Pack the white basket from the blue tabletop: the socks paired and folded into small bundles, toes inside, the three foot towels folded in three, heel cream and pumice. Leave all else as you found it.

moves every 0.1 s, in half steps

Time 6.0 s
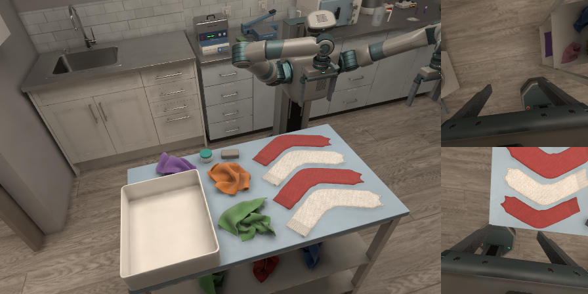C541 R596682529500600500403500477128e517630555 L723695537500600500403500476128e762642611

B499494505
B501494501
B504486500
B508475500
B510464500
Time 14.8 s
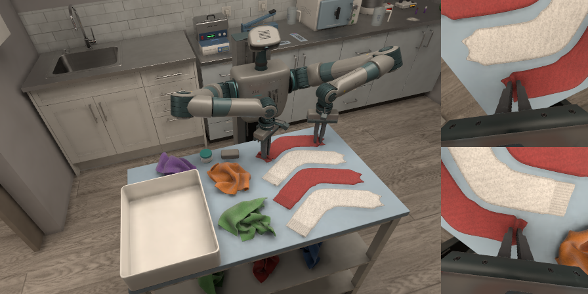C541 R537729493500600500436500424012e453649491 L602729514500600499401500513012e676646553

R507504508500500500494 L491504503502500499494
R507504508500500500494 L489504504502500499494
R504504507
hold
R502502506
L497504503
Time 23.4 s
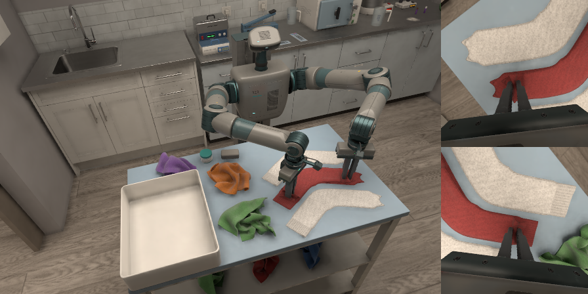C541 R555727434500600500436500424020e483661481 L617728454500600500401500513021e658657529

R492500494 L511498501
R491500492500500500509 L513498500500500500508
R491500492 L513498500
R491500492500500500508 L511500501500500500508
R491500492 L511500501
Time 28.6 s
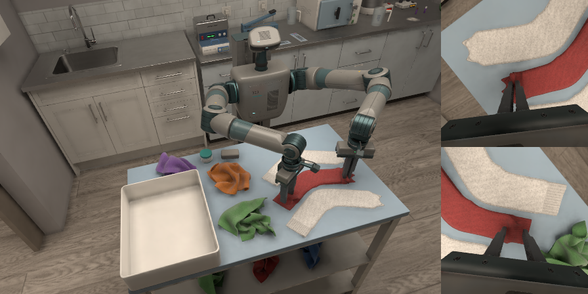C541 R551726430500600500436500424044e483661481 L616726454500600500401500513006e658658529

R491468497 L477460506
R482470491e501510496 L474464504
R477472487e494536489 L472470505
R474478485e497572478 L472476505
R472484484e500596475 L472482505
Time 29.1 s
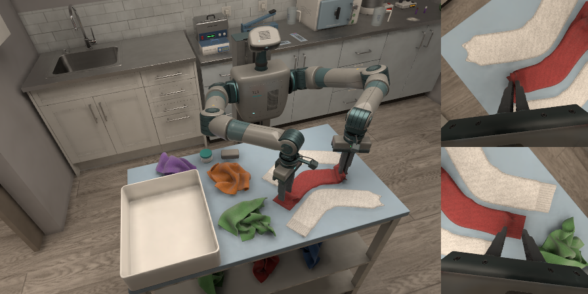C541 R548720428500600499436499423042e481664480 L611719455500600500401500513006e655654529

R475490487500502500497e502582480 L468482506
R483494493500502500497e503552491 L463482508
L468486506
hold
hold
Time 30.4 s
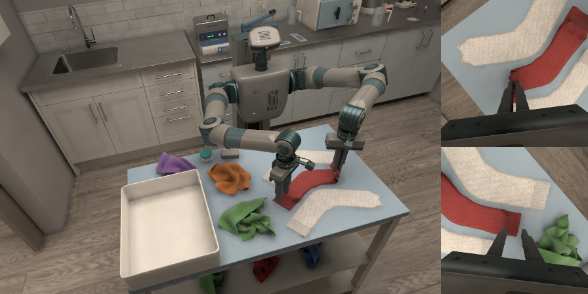C541 R545719426500600500434500425039e481674478 L605717456500600500401500513006e652652527

R473480494502538499500e491476505 L467492503500496500500
R471478495501542497497e489482504 L461494503500494500500
R470476493500542500500 L458500501
R470478493500544500500 L456506502500496500500
R471478495500544500500 L454512503e469502483
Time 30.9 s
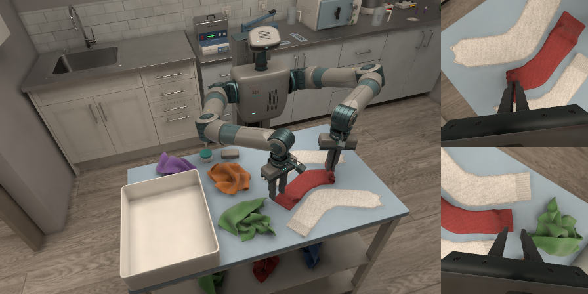C541 R540715425500600500415500447036e477669479 L598716456500600500401500510006e647651525

R471478495500544500500 L454516503500496500500
R471476495500542500500 L457520504
R470476493500542500500e493482504 L461520503500496500500
R470478493500542500500 L469522502
R471478495500542500500 L473522503
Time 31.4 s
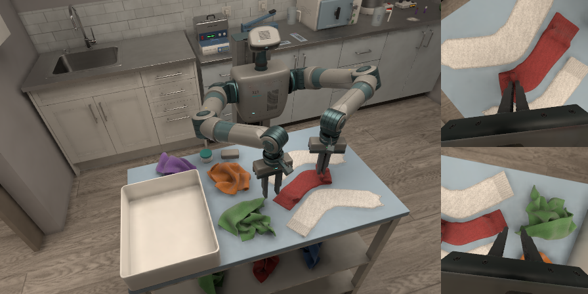C541 R533711423500600501403501475036e474666480 L589721456500600500400500508006e642652523

R471478495500542500500 L480522503498498501500
R471478495500542500497e496482506 L486520503
R471478495500544500497e496480506 L492518501
R473478494500542500500 L494516502
R480482496498530501500
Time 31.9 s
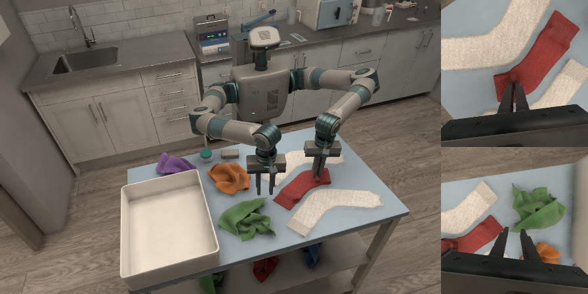C541 R527707421501600500400501505033e471662482 L586725456500600500400500507006e641654521

hold
hold
hold
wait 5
R503498503
hold
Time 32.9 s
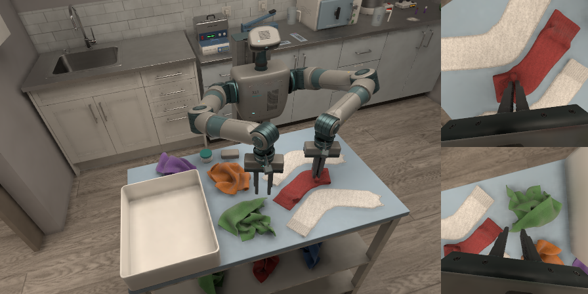C541 R526706421500600500401500512033e471661482 L586726456500600500400500507006e641654521

hold
hold
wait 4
R499498504500514500500 L496500501500500500503
R499496504500526500503 L492500503500500500511
R499496503500536500500 L489500504
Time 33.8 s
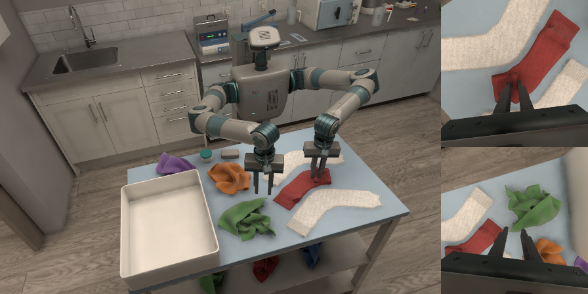C541 R526706421500600500402500518036e471661482 L585726456500600500400500507017e641654521

R501496502501540502500 L489498504500500500508
R501498502501540502500 L491498503
R501498504500540500500 L494496502
R501498504500540500500 L496488501
R501498502500540500500 L497480503
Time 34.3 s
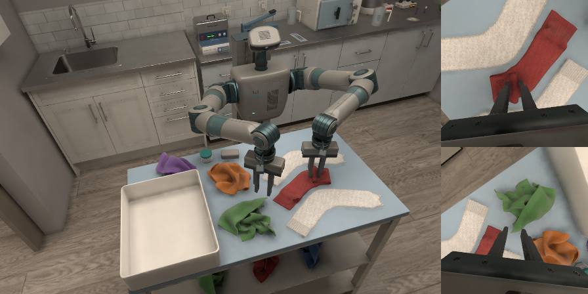C541 R526706421500600500410500545036e471661482 L584725456500600500400500507025e640654520

R501498504500540500500 L499466503
R503498503500540500503 L501458502
R503498503500542500500 L501452502
R503498503500542500500 L503454501500500500503e487480504
R503498503500542500500 L513462500
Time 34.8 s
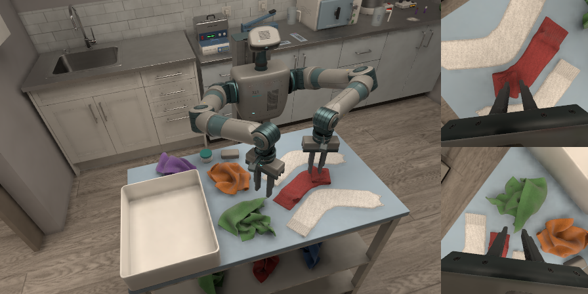C541 R527706421500600501427499569039e472661482 L584718456500600500400500507028e639650521

R506498504500542500500 L526470496
R508498506500542500500 L547478489500502500500
R513500506500542500500 L564480483500502500504
R513500508498542501500 L581482477500502500500
R516500509498542501500 L587484475500502500500
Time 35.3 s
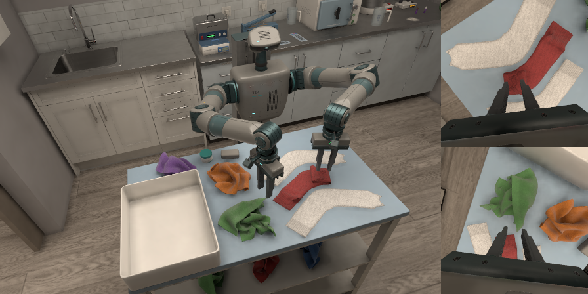C541 R528706422500600501451499587039e473660482 L593713453500600500400500508032e641650523

R516500509500542500500 L588486473500504500500
R516502509500542500503 L582490473500504500504e513512500
R516502509500542500500 L573492473
R516504509500540500500 L567492473499502498500
R518502511500540500500 L560492472499502498500
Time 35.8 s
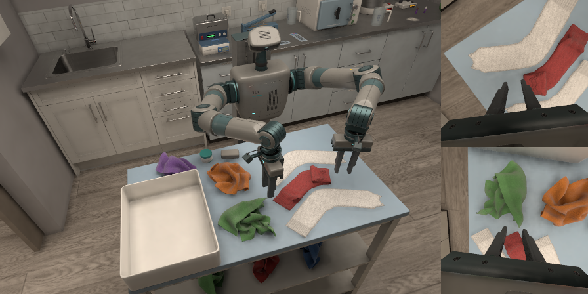C541 R532707423500600500479500598042e474660482 L609711447500600501401499510036e645652524

R520502510500540500500 L559494470499504498504
R523504511500540500500 L558496470
R523504511500538500503 L556496471
R523506511500538500500 L549496475498502501500
R523506511500538500500 L541496478498502501505
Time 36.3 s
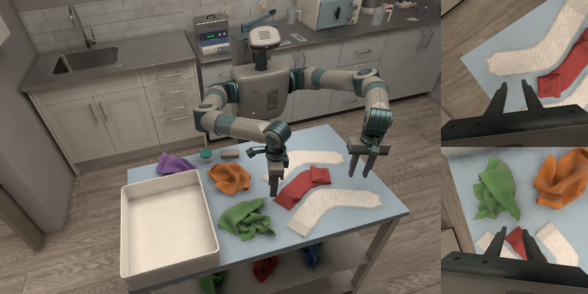C541 R536708425500600501507499600045e476660482 L621710440500600501401500512040e644655522

R525508513500538500500e519498500 L532496483
R528508514500538500500 L523496488499502498500
R530510515500538500500
R533512516500540500500
R535516518498542501500
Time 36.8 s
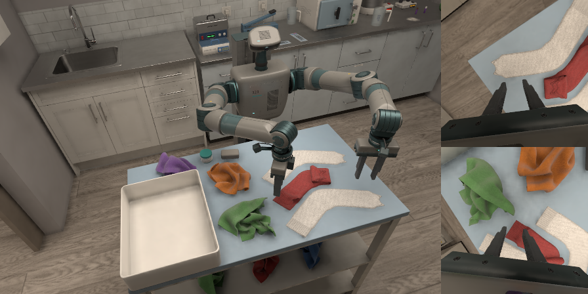C541 R542710427500600501534499594045e479659482 L625710437500600500401500514045e642656520

R538520519500542500500
R539524521500540500500
R538528519499538498500
R534530518499534498500
R528530516500528500500
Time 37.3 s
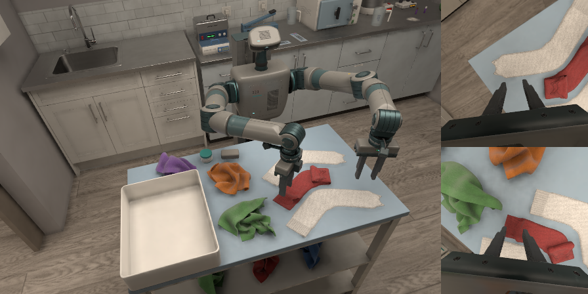C541 R550715430500600501559500580045e482661481 L626710437500600500401500514045e642656520

R523532513500522500500
R518534511500516500500
R514536510500512500500
R509538509500508500500
R506528506
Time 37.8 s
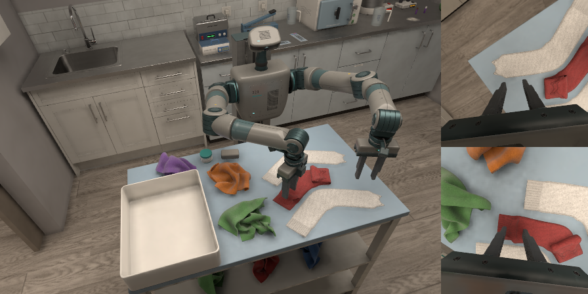C541 R554723432500600501569500573045e484664480 L625710437500600500401500514045e642656520

R501514504
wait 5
R498498501
hold
hold
R499498503
R499502503
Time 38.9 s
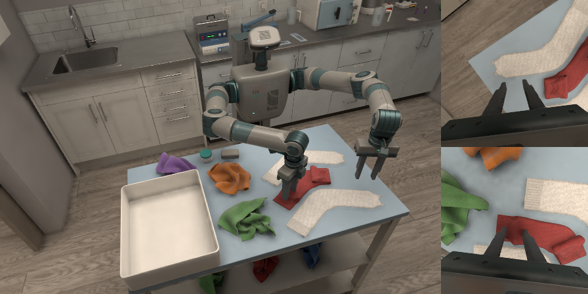C541 R554725432500600501569500572045e484665480 L625710437500600500401500514045e642656520

R499508503
R499514503
R499518503
R499518503
R499516503
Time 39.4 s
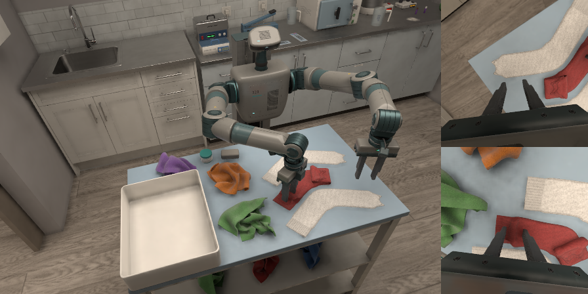C541 R554728432500600501569500572045e483666480 L625710437500600500401500514045e642656520

R499512503
R499510503
R499508503500500500500
R499506503
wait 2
R499506504500500500495
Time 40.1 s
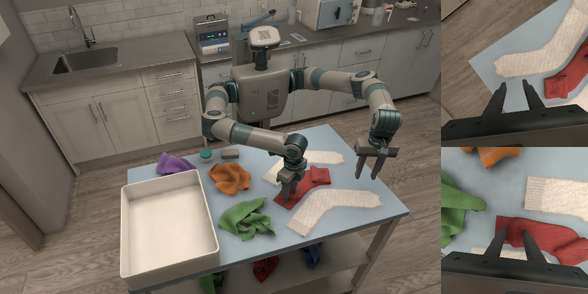C541 R554728432500600500569500572045e483667480 L625710438500600500401500514045e642656520

R502506506
R504504507500500500493
R505504509
R505506509500500500494
R506504511
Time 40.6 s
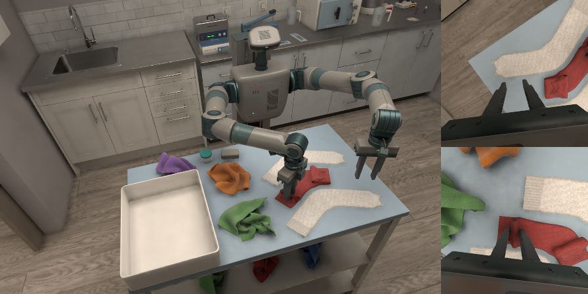C541 R554728433500600500570500572029e483666480 L625710438500600500401500514045e642656520

R505504509500500500495
R508504510
R507506508502500499494
R508506510
R506504511502500499494
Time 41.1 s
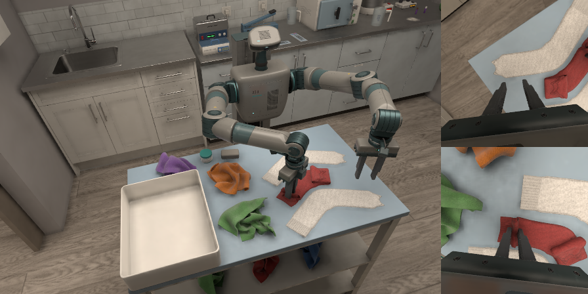C541 R555728434500600500570500572018e483666480 L625710438500600500401500514045e642656520

R508504510
R508506510500500500494
R508506510500500500494
R505504509
hold
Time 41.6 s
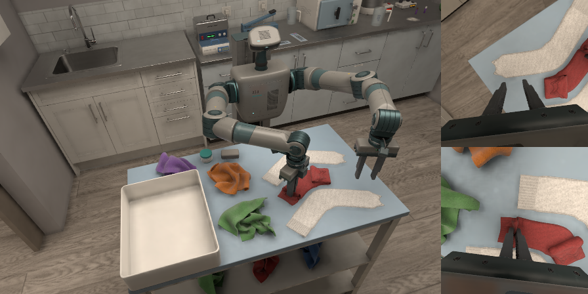C541 R557728436500600500570500572007e484666480 L625710438500600500401500514045e642656520

R502506506
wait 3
R504494507 L501500504
R508482510 L503500503
R513470515500502500500 L508498506
R515462518500504500500 L513498506
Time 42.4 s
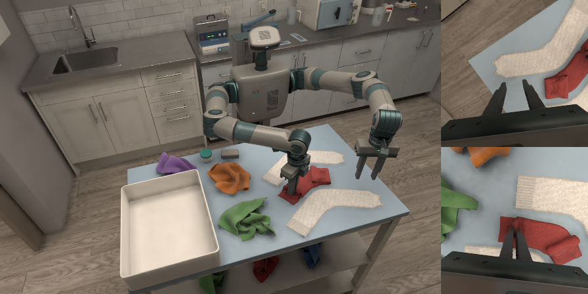C541 R558726437500600500570500572007e484665480 L626710438500600500401500514045e642656520

R517458520500506500500 L515496508498500501500
R518458522500508500500 L517498507
R522456522500510500500 L521498506
R523454526500512500500 L526498508
R528452528501516502500 L533498510
